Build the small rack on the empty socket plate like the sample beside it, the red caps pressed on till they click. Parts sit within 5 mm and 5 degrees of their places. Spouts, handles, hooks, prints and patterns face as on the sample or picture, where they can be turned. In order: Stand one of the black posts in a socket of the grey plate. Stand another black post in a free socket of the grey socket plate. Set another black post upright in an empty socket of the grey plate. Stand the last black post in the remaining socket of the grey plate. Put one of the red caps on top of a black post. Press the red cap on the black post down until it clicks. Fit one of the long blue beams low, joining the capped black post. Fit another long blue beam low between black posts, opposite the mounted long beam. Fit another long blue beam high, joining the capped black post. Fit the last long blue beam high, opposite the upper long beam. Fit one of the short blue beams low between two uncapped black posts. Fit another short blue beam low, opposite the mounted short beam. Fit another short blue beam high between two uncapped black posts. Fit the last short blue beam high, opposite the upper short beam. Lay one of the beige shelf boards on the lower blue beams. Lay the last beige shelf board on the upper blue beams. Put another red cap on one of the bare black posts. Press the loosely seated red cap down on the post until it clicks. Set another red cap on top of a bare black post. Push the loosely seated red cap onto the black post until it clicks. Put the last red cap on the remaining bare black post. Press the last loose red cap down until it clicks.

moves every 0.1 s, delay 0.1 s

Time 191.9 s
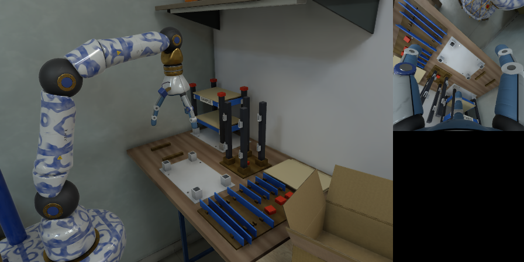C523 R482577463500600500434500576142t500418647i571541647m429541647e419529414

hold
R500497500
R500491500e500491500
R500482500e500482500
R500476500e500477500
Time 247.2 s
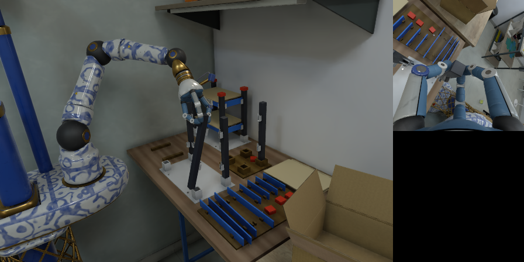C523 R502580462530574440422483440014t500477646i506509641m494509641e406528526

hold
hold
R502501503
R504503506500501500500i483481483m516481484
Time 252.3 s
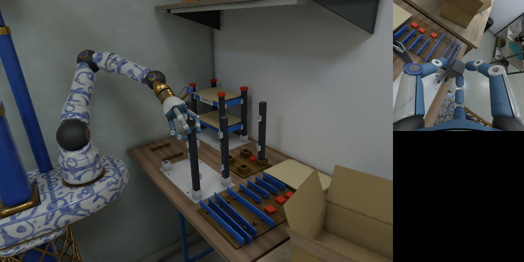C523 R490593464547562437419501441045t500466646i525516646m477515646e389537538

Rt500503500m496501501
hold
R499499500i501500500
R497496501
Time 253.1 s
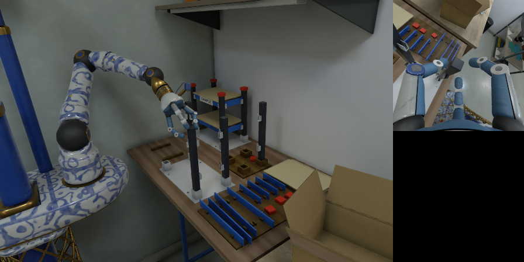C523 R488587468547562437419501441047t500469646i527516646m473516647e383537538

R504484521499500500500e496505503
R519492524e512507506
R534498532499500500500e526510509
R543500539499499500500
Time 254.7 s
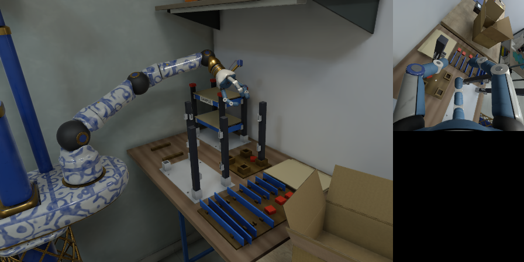C523 R544580522551558436422500438047t500469646i527516646m473516647e439563533

hold
hold
hold
B506499500
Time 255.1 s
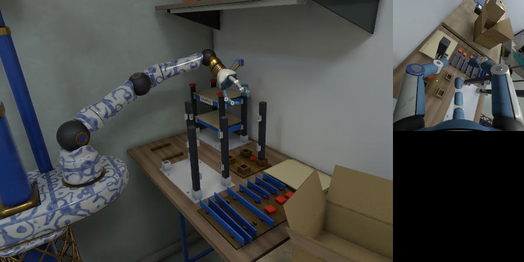C523 R545580522551558436422500437047t500469646i527516646m473516647e439563533

B515497501
R502501501 B523496501
B525496501
B521497501
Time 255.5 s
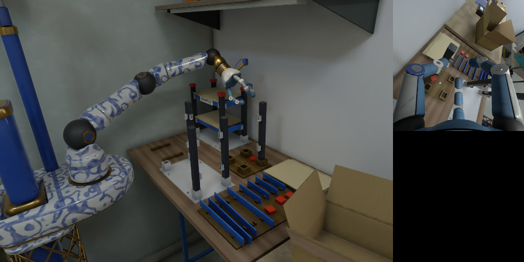C523 R552580525551558437422500437047t500469646i527516646m473516647e446563537

B512498501
hold
hold
hold
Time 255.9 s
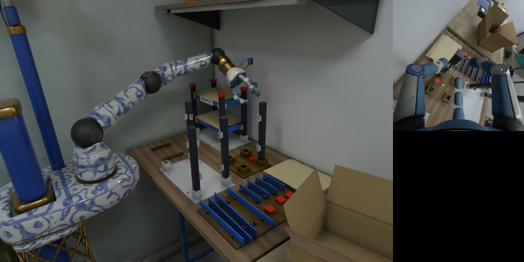C523 R555580527551558437422500437047t500469646i527516646m473516647e449563538

hold
hold
hold
R502503497
R505507493
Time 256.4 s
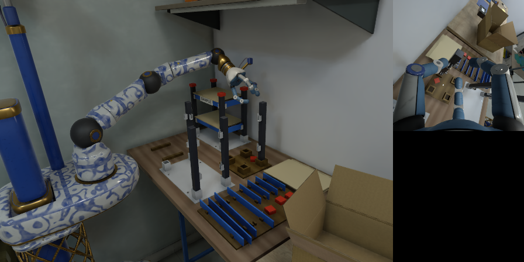C523 R555580527551558437422500437047t500469646i527516646m473516647e449563538

R509512488
R512515485
R513517483
R512516483501500500500
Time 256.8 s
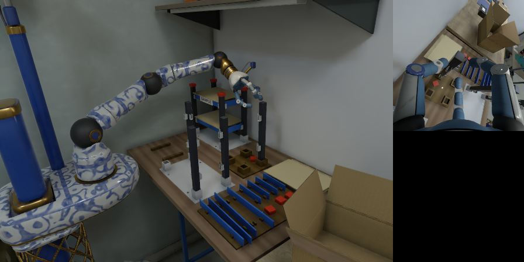C523 R559586521551558436422500437047t500469646i527516646m473516647e451565537

R510513487
R507509491
R503505495
hold
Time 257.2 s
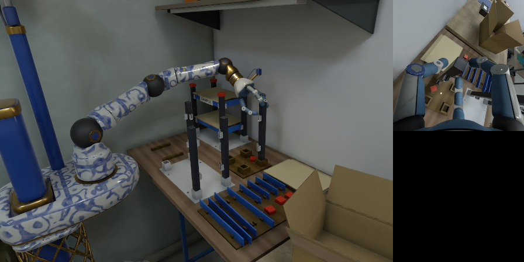C523 R563591516551558437422500437047t500469646i527516646m473516647e452567536

R500499500
Rt500502500i498499500m503498500
Rt500508500i493496500m508495500
Rt500512500i490494500m511494500
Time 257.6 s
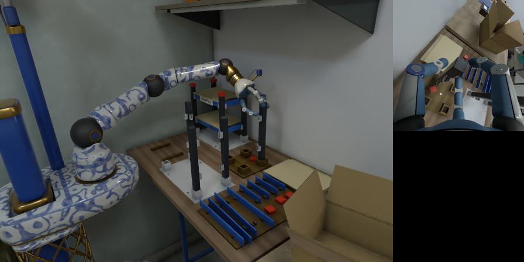C523 R563591516551558437422500437044t500470646i526515646m475515647e452566536

Rt500510500i491495500m505497500
Rt500502500i495497500
Rt500506497i492495496m509494496
Rt500517492i480488488m522486487
